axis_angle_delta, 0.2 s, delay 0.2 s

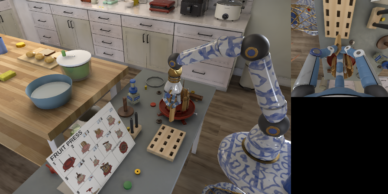R 514 -21 1007, -1 3 -100, 91 -41 -2, 3, tips 0 -14 146, 6 4 145, -5 4 146. Base. Camera 234 786 1703, 38 -70 -61, -88 -47 -1

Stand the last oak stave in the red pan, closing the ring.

position: 0.3 -11.0 4.4; rotation: 0.01 0.06 -1.00 17.3; gripper: 0.0; thumb: 0.0 1.4 -0.7; index: -1.6 -0.9 -1.1; middle: 1.6 -1.0 -1.2
base: 0.0 0.0 0.0
